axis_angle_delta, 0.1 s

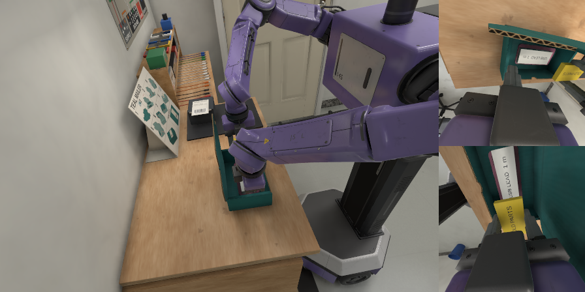R 481 16 113, 0 -1 -100, 100 -4 0, 50. L 487 183 110, -1 -27 -96, -5 -96 27, 0. Base. Camera 552 579 642, 0 -74 -67, -98 13 -15

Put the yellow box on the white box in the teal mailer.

right position: 0.3 4.7 -1.3; rotation: 0.75 -0.66 -0.07 0.6; gripper: 4.0
left position: 0.0 0.0 0.0; rotation: -0.91 0.40 -0.04 0.1; gripper: 0.0
base: 0.0 0.0 0.0
